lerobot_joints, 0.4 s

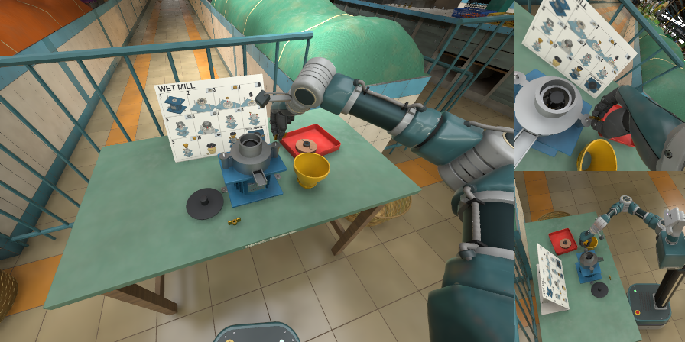R joints 90 45 -80 101 67 -72 44, 607 -103 210, 0 0 -100, 97 24 0, 5, tips 16 36 124, 23 53 124, 6 59 126, -10 43 56, -22 42 51. Torso joints 605. Base. Head -3 47. Camera 133 -8 565, 67 -4 -74, -6 -100 0
{"j1.pos": 90.3, "j2.pos": 45.0, "j3.pos": -80.0, "j4.pos": 101.0, "j5.pos": 67.0, "j6.pos": -72.4, "j7.pos": 43.8, "grip.pos": 5, "thumb_x.pos": 15.5, "thumb_y.pos": 36.2, "thumb_z.pos": 124.4, "index_x.pos": 22.7, "index_y.pos": 52.9, "index_z.pos": 124.3, "middle_x.pos": 6.4, "middle_y.pos": 58.7, "middle_z.pos": 125.8, "ring_x.pos": -10.1, "ring_y.pos": 42.6, "ring_z.pos": 55.8, "little_x.pos": -21.7, "little_y.pos": 41.6, "little_z.pos": 50.9, "t1.pos": 604.7, "forward.pos": 0.0, "left.pos": 0.0, "turn_left.pos": 0.0, "pan.pos": -3.5, "tilt.pos": 47.4}

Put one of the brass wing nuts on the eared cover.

{"j1.pos": 90.7, "j2.pos": 44.1, "j3.pos": -80.3, "j4.pos": 100.4, "j5.pos": 67.1, "j6.pos": -73.4, "j7.pos": 43.7, "grip.pos": 0, "thumb_x.pos": 14.5, "thumb_y.pos": 46.2, "thumb_z.pos": 120.4, "index_x.pos": 22.3, "index_y.pos": 51.1, "index_z.pos": 124.0, "middle_x.pos": 5.5, "middle_y.pos": 49.7, "middle_z.pos": 121.8, "ring_x.pos": -10.3, "ring_y.pos": 42.9, "ring_z.pos": 55.4, "little_x.pos": -21.3, "little_y.pos": 41.6, "little_z.pos": 51.0, "t1.pos": 604.7, "forward.pos": 0.1, "left.pos": 0.0, "turn_left.pos": 0.0, "pan.pos": -3.5, "tilt.pos": 47.4}
